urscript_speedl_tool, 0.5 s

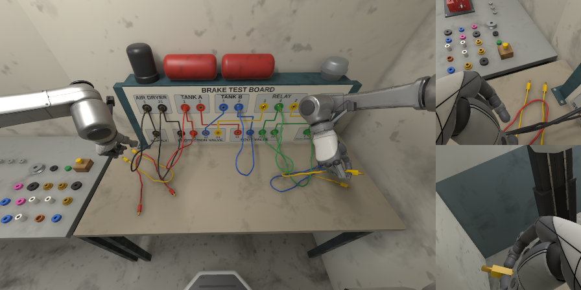R 409 443 292, 70 62 -34, -52 12 -84, 1, tips 18 39 122, 21 63 123, 7 48 68, -11 47 60. L -327 461 415, 34 83 44, 92 -39 2, 10, tips 17 -32 122, 18 -70 124, 6 -46 80, -11 -43 71. Base. Head -1 47. Camera 703, 0 73 68, 100 0 0

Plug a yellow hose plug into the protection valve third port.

speedl(in_tool([0.123, -0.073, -0.113, 0.62, 0.16, -0.32]), a=5) # right
rq_move(255) # right
set_thumb([0.000, 0.000, 0.000]) # right
set_index([0.000, 0.000, 0.000]) # right
set_middle([0.000, 0.000, 0.000]) # right
set_ring([0.000, 0.000, 0.000]) # right
speedl(in_tool([0.000, -0.001, 0.000, 0.00, 0.00, 0.00]), a=5) # left
rq_move(231) # left
set_thumb([0.000, 0.000, 0.000]) # left
set_index([0.000, 0.000, 0.000]) # left
set_middle([0.000, 0.000, 0.000]) # left
set_ring([0.000, 0.000, 0.000]) # left
set_base([0.000, 0.000, 0.000])
set_head([0.00, 0.00])
